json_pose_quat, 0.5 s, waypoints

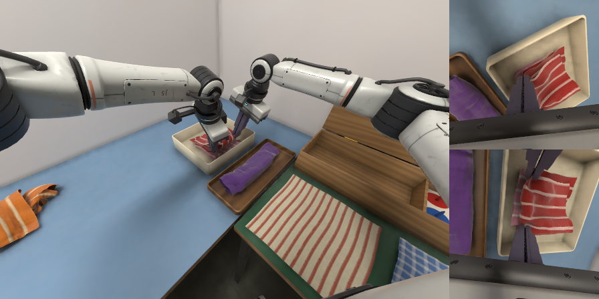R 632 -199 65, 26 17 -95, 82 48 31, 2. L 573 -95 64, 31 -9 -95, 93 25 28, 2. Base. Head -15 42. Camera 151 -22 437, 72 -19 -67, -26 -97 0
{"right": {"position": [0.632, -0.199, 0.065], "rotation": [0.071, 0.492, 0.856, 0.140], "gripper": 0.002}, "left": {"position": [0.573, -0.095, 0.064], "rotation": [0.153, 0.611, 0.774, 0.061], "gripper": 0.002}, "base": [0.000, 0.000, 0.000], "head": [-0.263, 0.732]}

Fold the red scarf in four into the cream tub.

{"right": {"position": [0.628, -0.203, 0.055], "rotation": [0.061, 0.494, 0.858, 0.124], "gripper": 0.020}, "left": {"position": [0.568, -0.099, 0.054], "rotation": [0.152, 0.612, 0.774, 0.059], "gripper": 0.020}, "head": [-0.278, 0.732]}
